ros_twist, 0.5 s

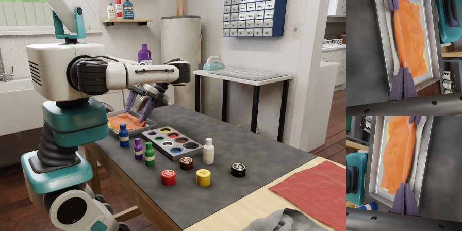R 362 47 42, -53 13 -84, 84 -4 -54, 2. L 371 226 42, -54 -11 -83, -84 4 54, 2. Base. Camera -216 -977 448, 57 76 -31, 79 -61 -3

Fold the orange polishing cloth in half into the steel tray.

right_twist: {linear: {x: -0.042, y: 0.003, z: 0.046}, angular: {x: -0.01, y: -0.07, z: 0.00}}
right_gripper: {position: 0.000}
left_twist: {linear: {x: -0.041, y: 0.003, z: 0.047}, angular: {x: 0.00, y: -0.07, z: 0.00}}
left_gripper: {position: 0.005}
cmd_vel: {linear: {x: 0.000, y: 0.000}, angular: {z: 0.000}}
